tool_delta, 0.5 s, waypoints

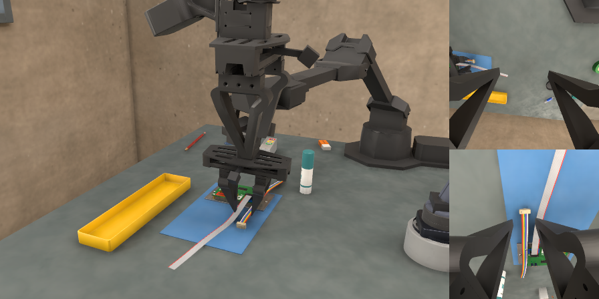R 38 345 651, 0 99 11, -93 -4 36, 30. L 30 132 408, -2 100 1, -31 1 -95, 66. Camera 389, 0 34 94, 100 0 0

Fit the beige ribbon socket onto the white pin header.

R510504507503501506497 L500500500500500500500
